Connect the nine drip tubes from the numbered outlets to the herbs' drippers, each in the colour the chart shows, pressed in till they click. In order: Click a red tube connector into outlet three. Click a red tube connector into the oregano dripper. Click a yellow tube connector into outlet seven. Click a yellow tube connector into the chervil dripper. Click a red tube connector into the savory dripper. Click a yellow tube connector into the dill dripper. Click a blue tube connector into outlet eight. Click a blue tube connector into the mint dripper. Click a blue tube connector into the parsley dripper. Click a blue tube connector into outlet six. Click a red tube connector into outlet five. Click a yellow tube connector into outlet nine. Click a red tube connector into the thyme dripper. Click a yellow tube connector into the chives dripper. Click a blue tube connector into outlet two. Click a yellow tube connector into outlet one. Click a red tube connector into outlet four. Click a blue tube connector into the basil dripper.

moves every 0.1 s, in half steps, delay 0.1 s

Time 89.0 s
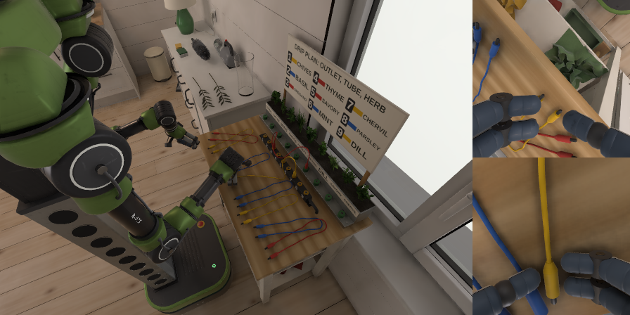C550 R479713395494600500509501400018t500482629i512517631m488517631e433662306 L435692428549587498424545547019t500518629i512483631m488483631e341645393

R500512496t500504501i500495500m500494500
Rt500504501i500495500m500494499
Rt500502501i500495500m500499499
R501512493t500500501i500499500m500499499
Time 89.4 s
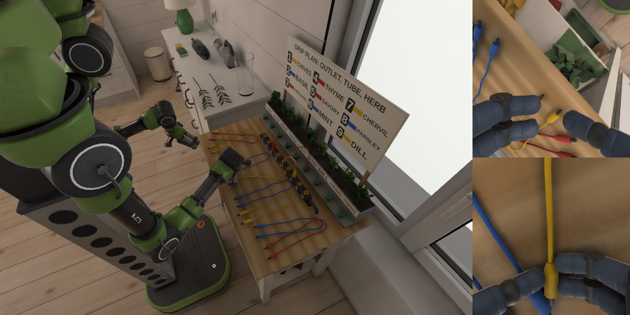C550 R479713395494600500509501400008t500486629i512511631m488511631e433662306 L435692428549587498424545547019t500518629i512483631m488483631e341645393

Rt500507496i500495497m500493496
Rt500513491i500490493m500488493
Rt500517488i500487492m500485491
hold
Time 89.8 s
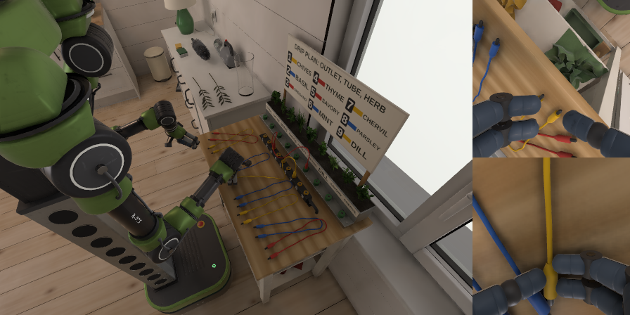C550 R479713395494600500509501400005t500488627i512509629m488510630e433662306 L435692428549587498424545547019t500518629i512483631m488483631e341645393

R500508496
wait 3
R500504496
R500496496
R500486496
